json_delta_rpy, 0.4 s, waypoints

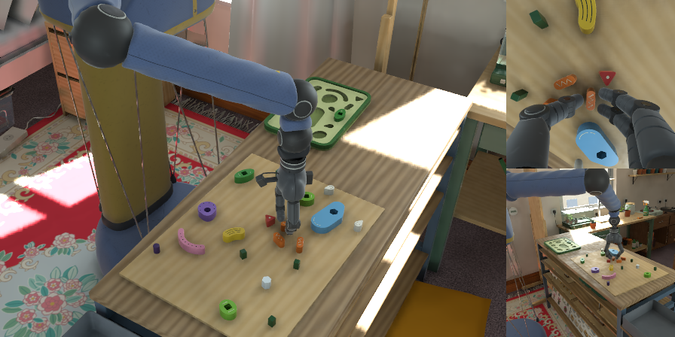R 794 -309 38, -1 0 -100, -70 72 1, 24, tips 0 -24 176, 15 23 178, -15 23 178. Base. Camera 1455 -1329 1185, -47 62 -63, 79 61 1

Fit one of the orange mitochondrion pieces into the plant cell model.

{"arm": {"position": {"x": 0.1, "y": -0.3, "z": 0.0}, "rotation": {"roll": 0.0, "pitch": -0.1, "yaw": 0.0}, "grip": 0.10, "thumb": {"thumb_x": 0.0, "thumb_y": 5.4, "thumb_z": 0.7}, "index": {"index_x": 0.0, "index_y": -4.8, "index_z": 0.1}, "middle": {"middle_x": 0.0, "middle_y": -4.8, "middle_z": 0.1}}}
